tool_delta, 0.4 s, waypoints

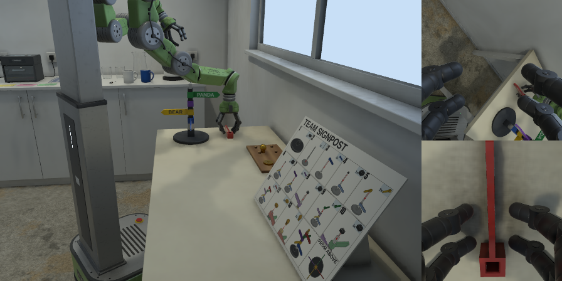R 87 515 1553, -1 100 0, 99 1 13, 33, tips 19 -25 147, 18 25 147, -18 25 146, -18 -24 146. L -182 129 2018, 57 81 -14, 68 -56 -47, 55, tips 18 36 146, 18 -36 146, -18 -36 147, -18 36 146. Base. Camera 538, 0 34 94, 100 0 0

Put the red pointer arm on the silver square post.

R500500502499501500492t500505500i500494500m500495500r500504500 L500500500500500500501t500500500i500500500m500500500r500500500 B500500500
